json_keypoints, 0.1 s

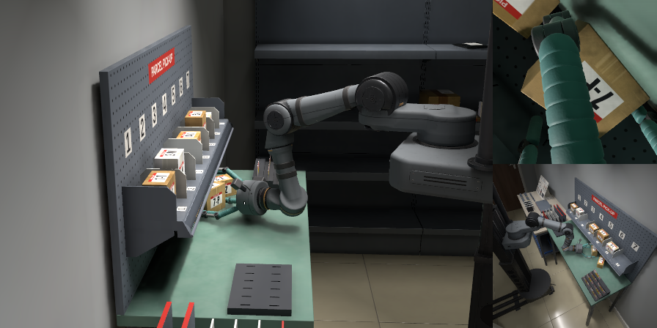R 749 -32 52, 99 -9 -11, -11 1 -99, 128. Camera -175 1602 706, 42 -86 -29, -90 -43 -1
{"arm": {"points": [630.6, -20.9, 65.9, 757.6, -33.1, 125.4, 740.9, -31.4, -21.1]}}

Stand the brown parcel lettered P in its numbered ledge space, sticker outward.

{"arm": {"points": [630.6, -20.9, 66.0, 756.8, -33.0, 117.5, 741.7, -31.5, -13.2]}}
